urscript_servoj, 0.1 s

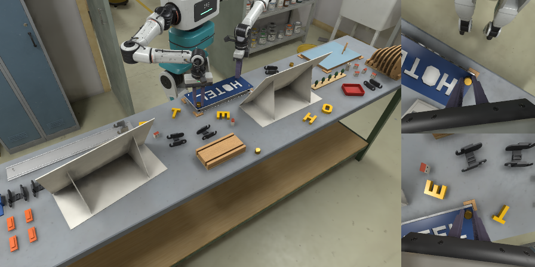R joints 68 76 -72 112 84 -89 -101, 395 -383 56, 0 0 -100, -70 -72 0, 24. L joints 100 4 -108 90 -79 73 102, 411 -43 56, 0 0 -100, -32 95 0, 24. Torso joints 385. Base. Camera 1074 -1222 940, -44 55 -71, 79 62 -1
servoj([1.1898, 1.3326, -1.2508, 1.9525, 1.4715, -1.5582, -1.7636]) # right
rq_move(208) # right
servoj([1.7471, 0.0619, -1.8799, 1.5680, -1.3859, 1.2755, 1.7736]) # left
rq_move(207) # left
set_torso([0.385])
set_base([0.000, 0.000, 0.0000])

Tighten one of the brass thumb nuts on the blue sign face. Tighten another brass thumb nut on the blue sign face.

servoj([1.1679, 1.3317, -1.2256, 1.9529, 1.4688, -1.5626, -1.2499]) # right
rq_move(231) # right
servoj([1.7218, 0.0726, -1.8507, 1.5722, -1.4140, 1.3027, 1.2562]) # left
rq_move(231) # left
set_base([0.000, 0.000, 0.0005])
